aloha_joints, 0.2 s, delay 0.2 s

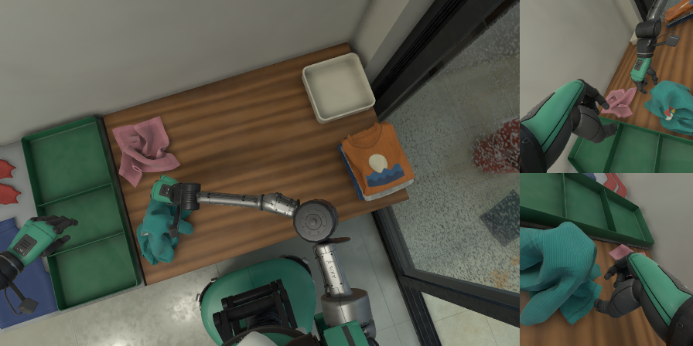R joints 105 9 -110 76 89 -37 17, 556 129 63, -1 0 -100, 58 82 -1, 26, tips 15 18 124, 15 75 125, 6 44 74, -10 40 66, -22 39 59. L joints 106 84 -82 95 126 -64 -43, 520 348 270, 16 -21 -96, -62 74 -26, 16, tips 15 -25 124, 15 -69 125, 6 -43 75, -9 -40 66, -21 -39 59. Torso joints 205. Base. Camera 369 -104 1164, 16 -5 -99, -32 -95 0
[1.845, 1.468, -1.424, 1.661, 2.199, -1.109, -0.746, 0.17, 0.015, -0.025, 0.124, 0.015, -0.069, 0.125, 0.006, -0.043, 0.075, -0.009, -0.040, 0.066, -0.021, -0.039, 0.059, 1.824, 0.152, -1.919, 1.330, 1.561, -0.646, 0.294, 0.27, 0.015, 0.018, 0.124, 0.015, 0.075, 0.125, 0.006, 0.044, 0.074, -0.010, 0.040, 0.066, -0.022, 0.039, 0.059, 0.205, 0.000, 0.000, 0.000]

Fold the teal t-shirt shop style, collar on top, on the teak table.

[1.845, 1.468, -1.425, 1.662, 2.199, -1.108, -0.746, 0.17, 0.015, -0.024, 0.124, 0.015, -0.069, 0.125, 0.006, -0.043, 0.075, -0.009, -0.040, 0.066, -0.021, -0.040, 0.059, 1.767, 0.117, -1.973, 1.284, 1.526, -0.576, 0.309, 0.27, 0.015, 0.019, 0.124, 0.015, 0.076, 0.125, 0.006, 0.044, 0.074, -0.010, 0.040, 0.065, -0.021, 0.039, 0.059, 0.205, 0.000, 0.000, 0.000]
